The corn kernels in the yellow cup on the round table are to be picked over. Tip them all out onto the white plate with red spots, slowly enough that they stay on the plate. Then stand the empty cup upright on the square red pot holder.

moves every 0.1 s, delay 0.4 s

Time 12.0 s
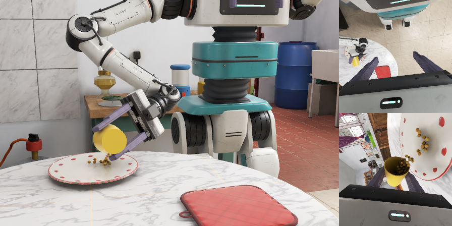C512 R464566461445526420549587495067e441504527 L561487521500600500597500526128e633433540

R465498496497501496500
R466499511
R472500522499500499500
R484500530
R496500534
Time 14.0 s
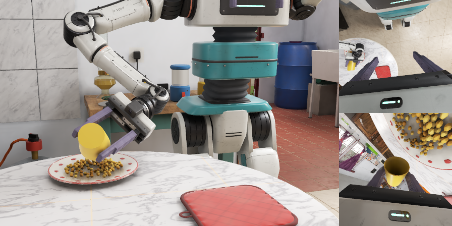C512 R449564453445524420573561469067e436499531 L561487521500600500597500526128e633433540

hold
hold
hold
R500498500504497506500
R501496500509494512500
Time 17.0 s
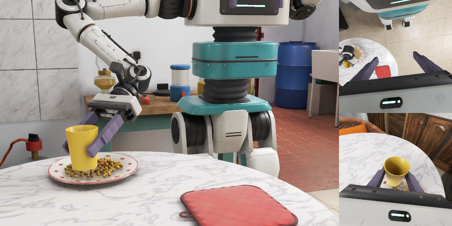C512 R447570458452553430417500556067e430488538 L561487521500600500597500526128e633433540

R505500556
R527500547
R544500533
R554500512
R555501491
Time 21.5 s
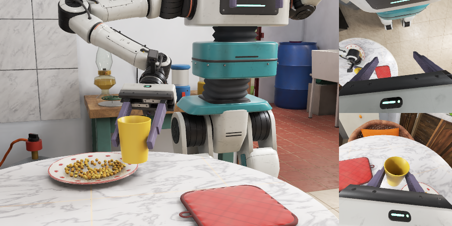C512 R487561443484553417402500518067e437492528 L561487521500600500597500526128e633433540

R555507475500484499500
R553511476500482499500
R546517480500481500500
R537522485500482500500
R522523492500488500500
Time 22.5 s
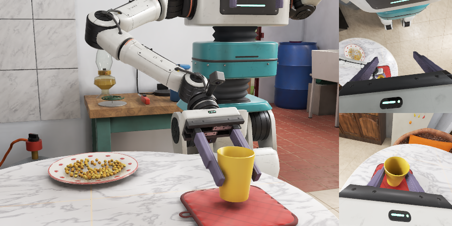C512 R535573421528553420406499467067e458503509 L561487521500600500597500526128e633433540

hold
R499502500501500500520
hold
R499502501500500500500
R500500500
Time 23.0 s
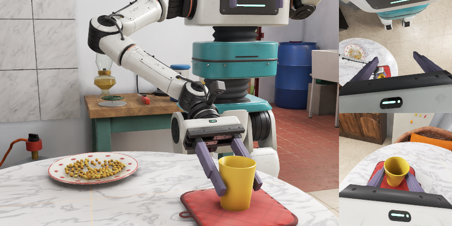C512 R535576421528553420406499467067e459504509 L561487521500600500597500526128e633433540

hold
hold
R498496505500500500523
R494490515
R491482524
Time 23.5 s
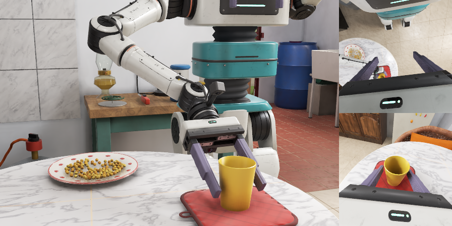C512 R535576421528553420406499467087e459504509 L561487521500600500597500526128e633433540

R489474529
R489469530e475479514
R489466528
R491467523
R494472517
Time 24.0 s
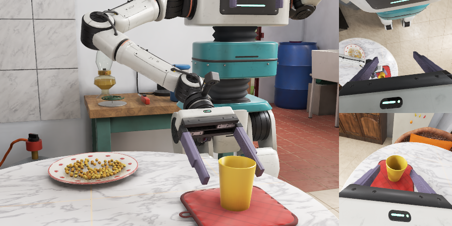C512 R531567432528553420406499466110e451500514 L561487521500600500597500526128e633433540

R496481511
hold
R500498500
hold
hold
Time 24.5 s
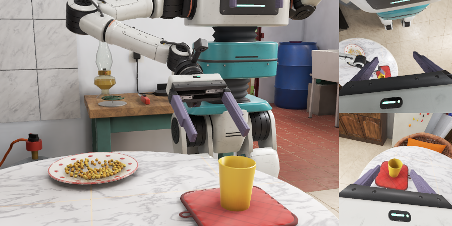C512 R527553442528553420406500466110e442491520 L561487521500600500597500526128e633433540

hold
hold
hold
hold
hold
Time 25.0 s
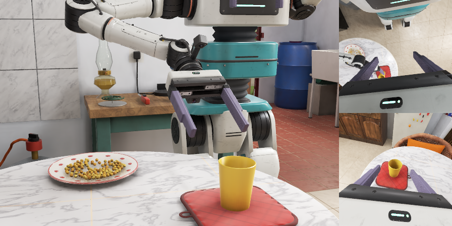C512 R527553442528553420406499467110e442491521 L561487521500600500597500526128e633433540

hold
hold
hold
hold
hold
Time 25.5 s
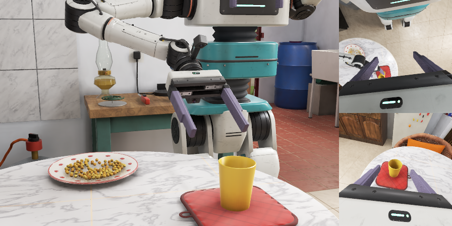C512 R527553442528553420406499466110e442491521 L561487521500600500597500526128e633433540

hold
hold
hold
hold
hold
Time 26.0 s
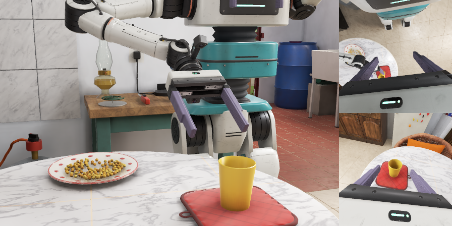C512 R527553442528553420406499466110e442491521 L561487521500600500597500526128e633433540

hold
hold
hold
hold
hold
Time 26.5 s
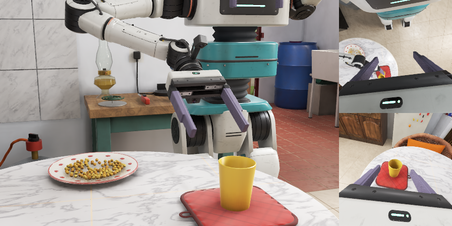C512 R527553442528553420406499466110e442491521 L561487521500600500597500526128e633433540

done
